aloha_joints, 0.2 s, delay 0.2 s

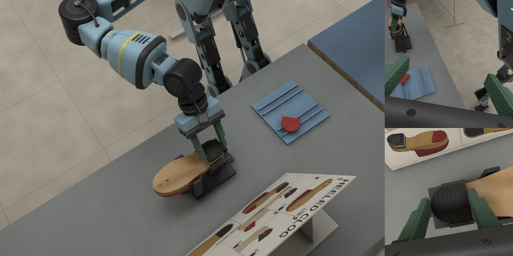R joints -21 97 41 109 -102 58 32, 513 -486 147, 52 -3 -85, -4 -100 0, 54. L joints 87 29 -32 105 -59 88 -50, 404 59 341, -34 -84 -43, -85 47 -25, 110. Torso joints 441. Camera 871 -737 1026, -43 24 -87, 59 80 -7
[1.523, 0.504, -0.558, 1.837, -1.028, 1.528, -0.866, 1.00, -0.369, 1.701, 0.718, 1.910, -1.786, 1.011, 0.561, 0.49, 0.441]

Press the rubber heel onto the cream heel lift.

[1.525, 0.501, -0.560, 1.831, -1.030, 1.529, -0.868, 1.00, -0.388, 1.711, 0.703, 1.901, -1.793, 0.980, 0.569, 0.38, 0.441]
